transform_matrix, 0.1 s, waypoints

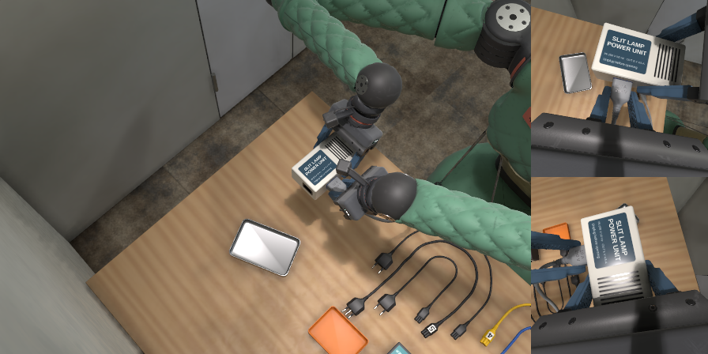R 619 -230 231, 51 4 -86, 9 -100 0, 75. L 653 -162 237, 8 -56 -83, -99 -12 -1, 29. Camera 1048 175 1506, -21 -33 -92, -80 60 -3
right matrix: 0.857 0.090 0.507 0.619 0.079 -0.996 0.043 -0.230 0.509 0.003 -0.861 0.231; gripper: 0.075
left matrix: 0.090 -0.993 0.076 0.653 -0.822 -0.117 -0.558 -0.162 0.562 -0.012 -0.827 0.237; gripper: 0.029

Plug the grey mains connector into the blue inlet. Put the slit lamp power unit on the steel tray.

right matrix: 0.853 0.092 0.513 0.619 0.080 -0.996 0.045 -0.230 0.515 0.002 -0.857 0.233; gripper: 0.065
left matrix: 0.090 -0.994 0.063 0.652 -0.825 -0.110 -0.554 -0.158 0.557 -0.002 -0.830 0.237; gripper: 0.040
